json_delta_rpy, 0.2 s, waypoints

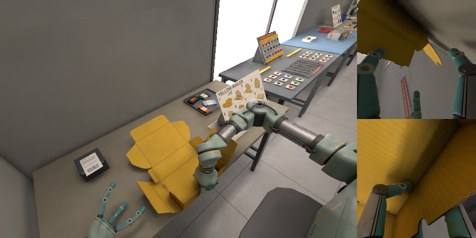R 424 -2 14, -2 5 -100, -100 2 3, 18, tips 0 -20 143, 13 9 143, -12 9 143. L 573 277 97, 33 -94 -5, 39 18 -90, 142, tips 0 79 146, 69 -40 146, -69 -39 146. Base. Camera 215 281 703, 60 -49 -64, -67 -74 -6

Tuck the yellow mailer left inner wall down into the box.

{"right": {"position": {"x": 0.2, "y": -1.0, "z": 0.2}, "rotation": {"roll": 2.5, "pitch": 12.9, "yaw": 1.3}, "grip": 0.11, "thumb": {"thumb_x": 0.0, "thumb_y": 0.0, "thumb_z": 2.0}, "index": {"index_x": 1.0, "index_y": -1.0, "index_z": 0.0}, "middle": {"middle_x": -2.0, "middle_y": -1.0, "middle_z": 0.0}}, "left": {"position": {"x": 0.2, "y": -0.6, "z": 0.2}, "rotation": {"roll": -0.1, "pitch": 0.1, "yaw": 0.0}, "thumb": {"thumb_x": 0.0, "thumb_y": -0.1, "thumb_z": 0.0}, "index": {"index_x": -0.1, "index_y": 0.0, "index_z": 0.1}, "middle": {"middle_x": 0.0, "middle_y": 0.1, "middle_z": 0.1}}}
